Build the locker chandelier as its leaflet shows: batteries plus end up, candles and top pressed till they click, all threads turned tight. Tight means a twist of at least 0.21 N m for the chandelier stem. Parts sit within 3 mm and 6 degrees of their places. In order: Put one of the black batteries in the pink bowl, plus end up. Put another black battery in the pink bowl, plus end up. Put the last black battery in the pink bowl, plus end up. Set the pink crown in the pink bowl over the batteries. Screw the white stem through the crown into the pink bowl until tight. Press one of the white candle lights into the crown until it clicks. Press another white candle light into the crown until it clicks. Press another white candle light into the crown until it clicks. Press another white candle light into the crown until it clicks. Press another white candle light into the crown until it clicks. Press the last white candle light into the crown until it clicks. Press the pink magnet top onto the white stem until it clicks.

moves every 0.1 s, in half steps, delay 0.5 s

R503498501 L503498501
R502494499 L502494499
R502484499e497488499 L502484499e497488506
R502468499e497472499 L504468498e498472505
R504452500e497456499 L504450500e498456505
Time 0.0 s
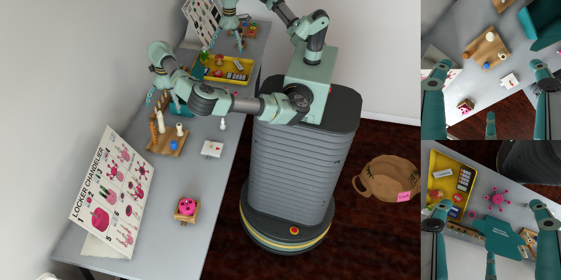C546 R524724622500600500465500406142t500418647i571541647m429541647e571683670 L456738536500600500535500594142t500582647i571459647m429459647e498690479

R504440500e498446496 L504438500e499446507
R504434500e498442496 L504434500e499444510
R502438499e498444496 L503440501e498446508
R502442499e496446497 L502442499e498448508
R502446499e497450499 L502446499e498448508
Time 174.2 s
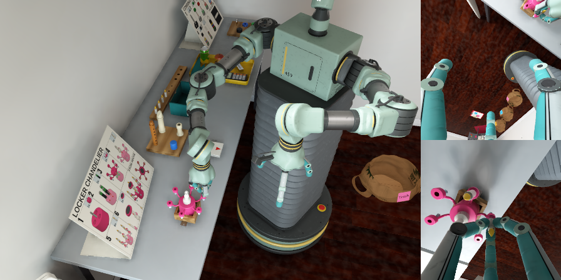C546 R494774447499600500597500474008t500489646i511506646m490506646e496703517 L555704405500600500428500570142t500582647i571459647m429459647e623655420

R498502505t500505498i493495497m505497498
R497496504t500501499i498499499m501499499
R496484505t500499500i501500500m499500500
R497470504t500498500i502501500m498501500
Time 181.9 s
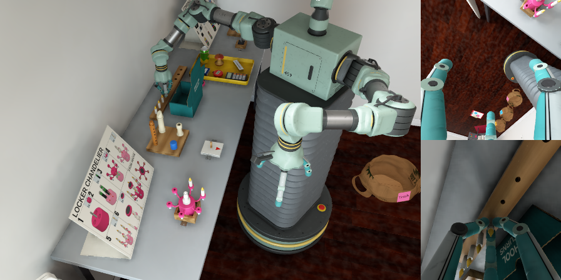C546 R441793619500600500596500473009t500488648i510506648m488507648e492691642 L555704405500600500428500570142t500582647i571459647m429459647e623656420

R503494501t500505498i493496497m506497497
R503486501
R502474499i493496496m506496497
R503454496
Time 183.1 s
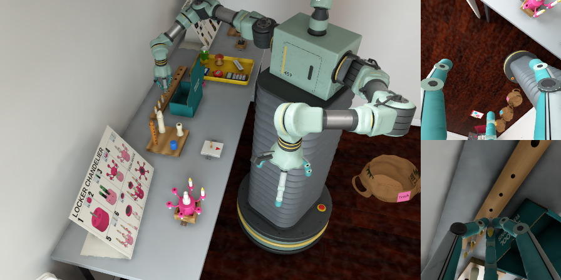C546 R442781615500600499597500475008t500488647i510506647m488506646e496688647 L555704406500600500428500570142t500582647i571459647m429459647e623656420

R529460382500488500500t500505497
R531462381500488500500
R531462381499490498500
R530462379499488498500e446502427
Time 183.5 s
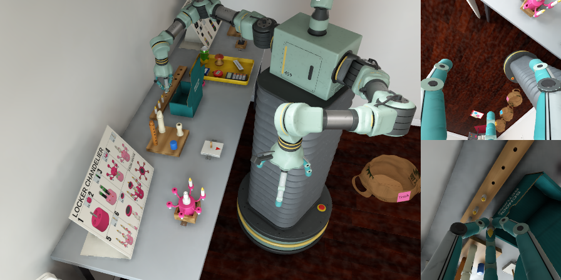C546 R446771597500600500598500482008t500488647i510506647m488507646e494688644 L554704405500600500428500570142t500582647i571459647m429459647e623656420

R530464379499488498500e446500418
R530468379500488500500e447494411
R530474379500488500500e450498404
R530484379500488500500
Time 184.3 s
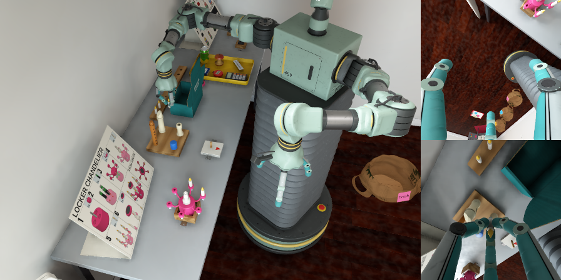C546 R455759555500600500600500496008t500488646i510506647m488506647e478689621 L554704405500600500428500570142t500582647i571459647m429459647e623656420

R517536434498492501500
R510534460
R507530480
R503518494
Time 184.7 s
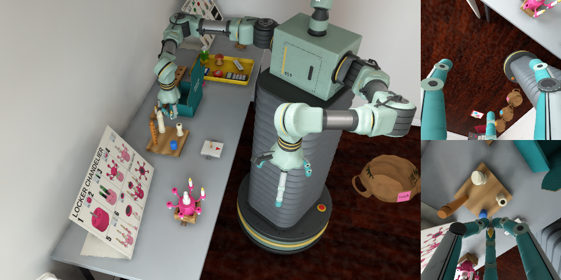C546 R459761534500600500600500503008t500488646i510506647m488506647e471691603 L554704405500600500428500570142t500582647i571459647m429459647e623656420

hold
hold
R502496499
hold
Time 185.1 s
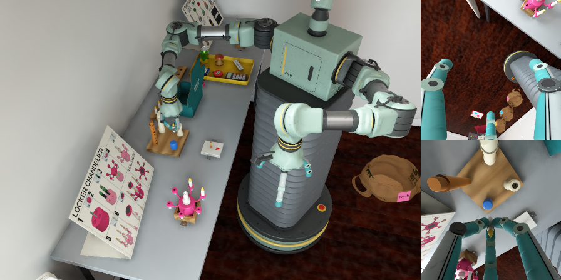C546 R461767525500600500600500507008t500488646i510506647m488506647e470695594 L555704405500600500429500570142t500582647i571459647m429459647e623656420

hold
B504507500
B512518500
B520531499
B527541500
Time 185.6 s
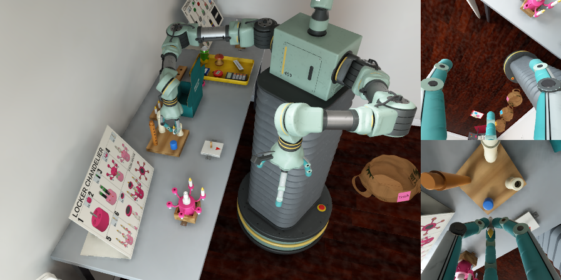C546 R461768524500600499600500507008t500488646i510505647m488506647e470695594 L555704405500600500428500570142t500582647i571459647m429459647e623656420

R505498488503500501500 B531549500
B533552500
B532550500
B529543500
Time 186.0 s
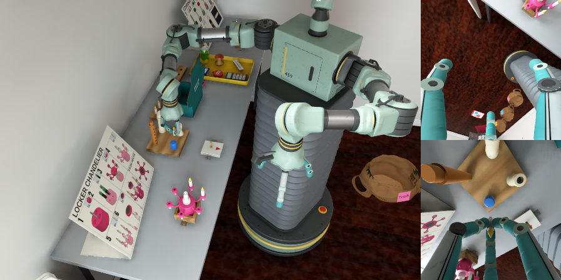C546 R463768519500600498600500506008t500488646i510505647m488506647e471695586 L556703400500600499429501570142t500582647i571459647m429459647e625656412

B522534500
B514522500
hold
hold
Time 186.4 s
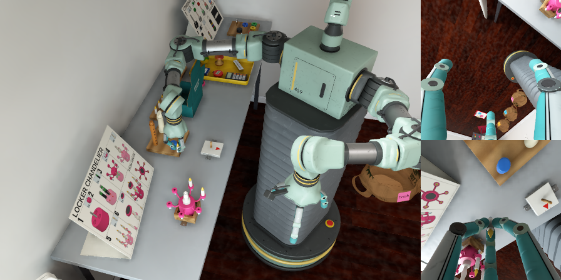C546 R468768495500600500600500507008t500488646i510505647m488506647e475695568 L561705375500600501428500570142t500582647i571459647m429459647e629656395

hold
hold
hold
hold
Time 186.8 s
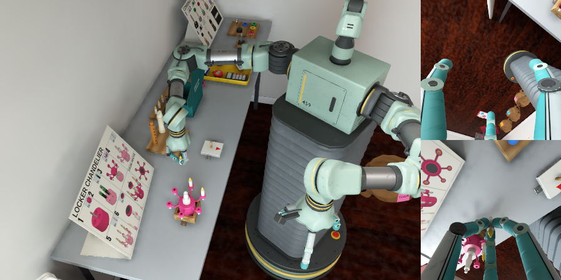C546 R471768481500600500600500506008t500488646i510505647m488506647e480695552 L565704361500600500429500570142t500582647i571459647m429459647e633655377

R504496495
hold
hold
hold
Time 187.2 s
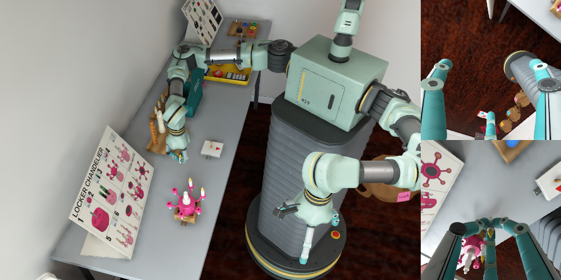C546 R471768483500600499600500506008t500488646i510505647m488506647e479695552 L564703364500600500429500570142t500582647i571459647m429459647e633656377

hold
hold
R503488496500502500500t500505498i494497497m507496496
R502476492500504500500
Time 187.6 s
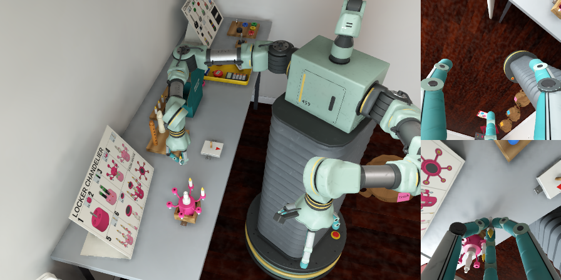C546 R471768482500600500600500507008t500488646i510505647m488506647e479695551 L564704362500600500429500570142t500582647i571459647m429459647e633656377

R499462478500508500500
R495458462500514500500
R490464435500520500500
R486474412500524500500
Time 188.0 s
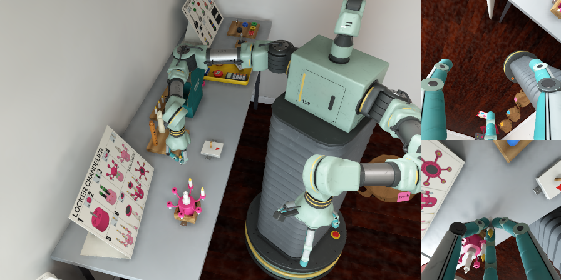C546 R471768482500600500600500506008t500488646i510506647m488506647e479695551 L564704363500600500429500570142t500582647i571459647m429459647e633656377

R486492398502526499500
R484508399500528500500
R488526415501526502500
R491538437499522503500
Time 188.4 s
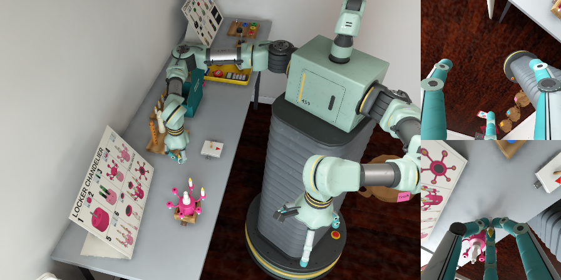C546 R470763477500600500600500501008t500488647i510506647m488506646e479693548 L564704363500600500429500570142t500582647i571459647m429459647e633656377

R496538463499514503500t500506497i492496496m509495495
R497530481498508501500t500505498i494496497m507496496
R499518494
hold
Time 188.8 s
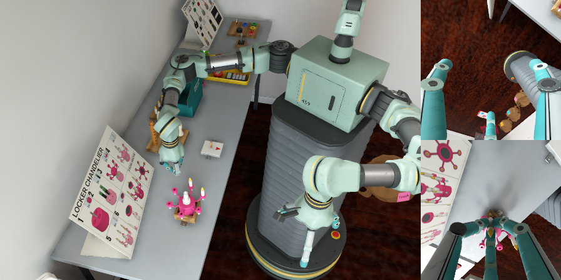C546 R467763459501600500598499483008t500488647i510506647m488506646e479695528 L564704362500600500429500570142t500582647i571459647m429459647e633656377

hold
hold
R504498503
R502500504
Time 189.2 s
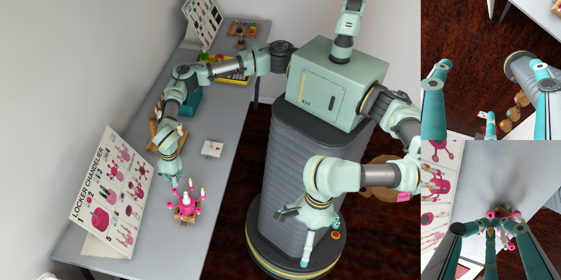C546 R466769453500600500597500476008t500488647i510505647m488506646e480699522 L564704363500600500429500570142t500582647i571459647m429459647e633656377

R502504504
R502508504
R502508504
R503508501
R501506502
R501506502
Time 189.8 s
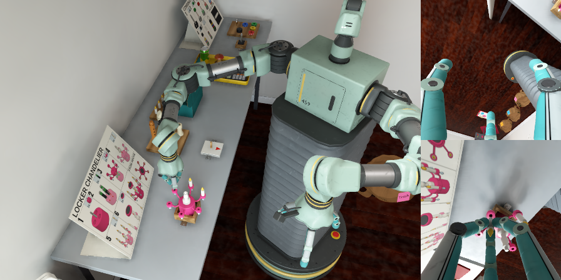C546 R466770453500600500597500476008t500488647i510505647m488506646e480699522 L564704363500600500429500570142t500582647i571459647m429459647e633656377

R502506504
R502506504
R502506504t500506497i493497497m506496497
hold
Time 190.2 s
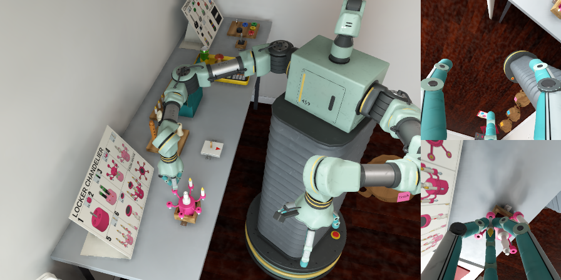C546 R466771453500600500597500476008t500488647i510505647m488506646e480700522 L564704363500600500429500570142t500582647i571459647m429459647e633656377

Rt500507497i491497496m507495496
R501502502t500507497i490495495m509494495
hold
hold
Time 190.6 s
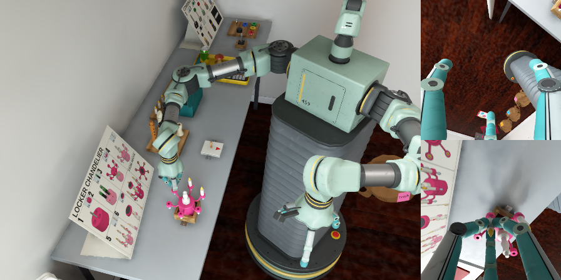C546 R466773454500600500597500476008t500488647i510505647m488506646e480701522 L564704363500600500429500570142t500582647i571459647m429459647e633656377

R502504504t500508496
R500506504
R500508504
R500512504
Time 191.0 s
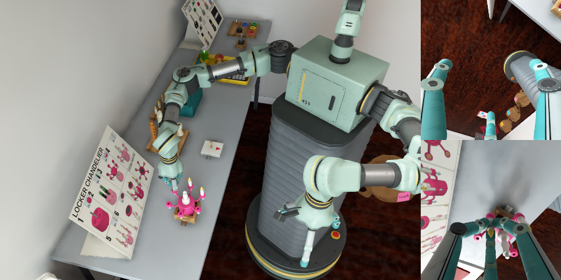C546 R465773454500600500597500476008t500488646i509506647m488506646e480701522 L564704363500600500429500570142t500582647i571459647m429459647e633656377

R500516504
R502518504
hold
hold
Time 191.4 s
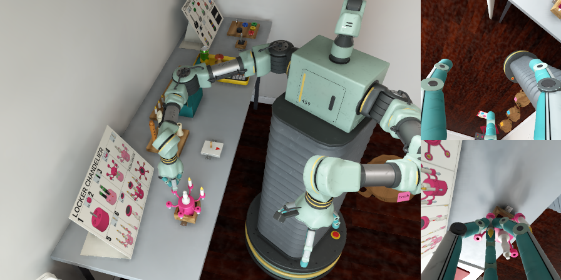C546 R465773454500600500597500476008t500488646i509505647m488506646e480701522 L564704363500600500429500570142t500582647i571459647m429459647e633656377

hold
hold
hold
R502500504t500504499i495497498m505497498
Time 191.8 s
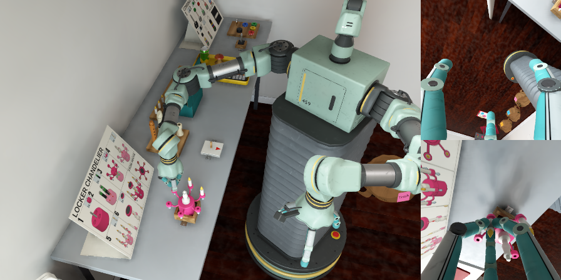C546 R465774454500600499597500476007t500489646i509505647m488506646e481702522 L565704363500600500429500570142t500582647i571459647m429459647e633656377

R503494501t500501500i499500500m501500500
R503484501t500499500i501501500m499501500
R503472501t500497499i502501499m498501499
R503452501t500496499i503502499m497501499
R504434507t500492500i509505500m493504500
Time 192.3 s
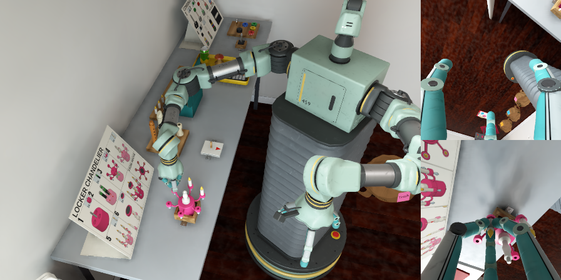C546 R465775454500600500597500476008t500489646i509505647m488506646e481702522 L564704363500600500429500570142t500582647i571459647m429459647e633656377

R501420527t500492500i509505500
R497416554i506503500m496503500
R490428585502502499500t500497500m499501500
R486444608
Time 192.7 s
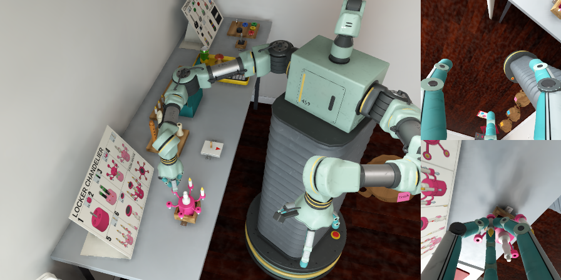C546 R465774454500600500597500476012t500487646i511507647m486508646e480701522 L564704362500600500429500570142t500582647i571459647m429459647e633656377

R485466622
R486478628
R485490631
R485496631
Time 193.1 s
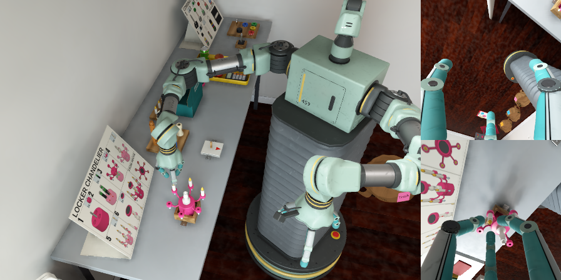C546 R465760459500600500597500476029t500478646i519511647m480511646e478692531 L564704362500600500429500570142t500582647i571459647m429459647e633656377

R484500629
R484502629500502500500
R487502630
R487502630
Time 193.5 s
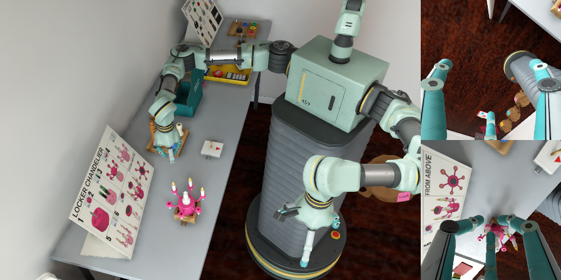C546 R462754480500600500597500475029t500477646i519511647m480511646e479689551 L564704363500600500429500570142t500582647i571459647m429459647e633656377

R489498631
R489496631
R491494630
R490496628
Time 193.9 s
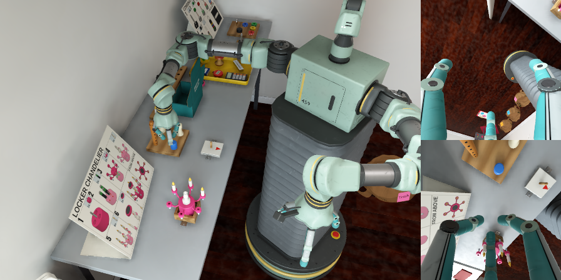C546 R459754503500600500597500475029t500477646i519511647m480511646e484689571 L564704363500600500429500570142t500582647i571459647m429459647e633656377

R487502628
R482512626
R477520624500502500500
R474528624
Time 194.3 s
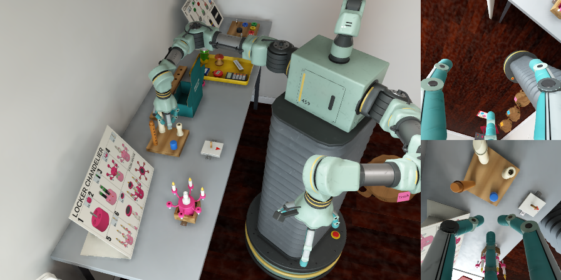C546 R457755523500600500597500474029t500477646i519511647m480511646e491689585 L564704363500600500429500570142t500582647i571459647m429459647e633656377

R471530623
R471534623e524504523
R470534621e518508516 Le493504499
R470538621
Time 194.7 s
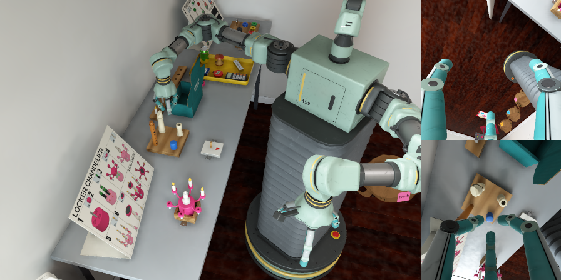C546 R454756548500600500597500474029t500477646i519511647m480511646e503688600 L564704363500600500429500570142t500582647i571459647m429459647e633656377

R468536617501502502500
R470540616
R472542611
R472540604
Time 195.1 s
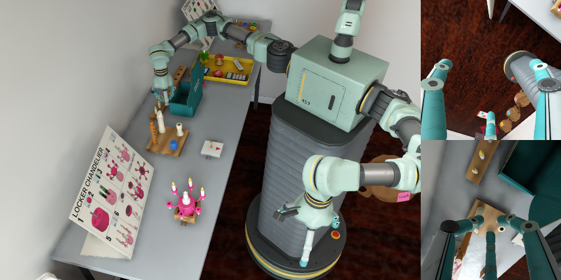C546 R449761567501600499596499474029t500477646i519511647m480511646e507687605 L564704363500600500429500570142t500582647i571459647m429459647e633656377

R476538590
R481532574
R487526552
R493520533
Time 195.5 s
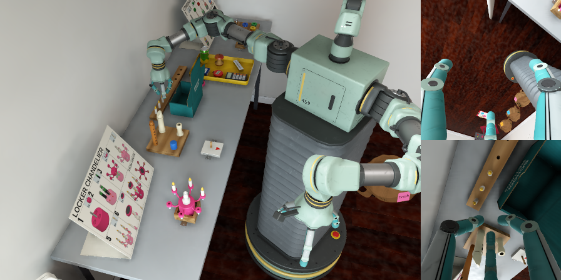C546 R443768588501600500596499473029t500477646i519511647m480511646e508689606 L564704363500600500429500570142t500582647i571459647m429459647e633656377

R498512517
hold
hold
hold
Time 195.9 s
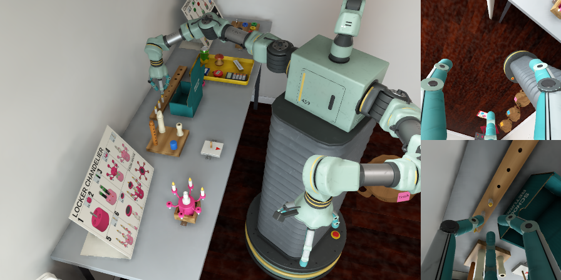C546 R438776606501600500596499473029t500477646i519511647m480511646e503691601 L564704363500600500429500570142t500582647i571459647m429459647e633656377

R504504498
R504516495
R504532495
R504544495
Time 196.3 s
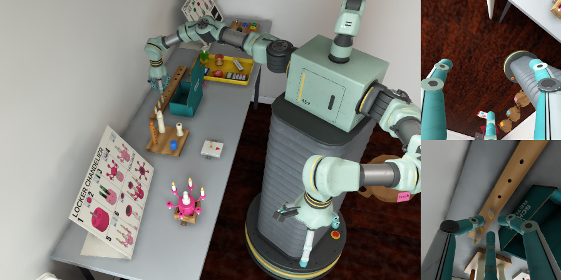C546 R437779609500600500596500473029t500477646i519511647m480511646e501691599 L564704363500600500429500570142t500582647i571459647m429459647e633656377

R503550496501500502500
R504552498
R504542500
R504530500
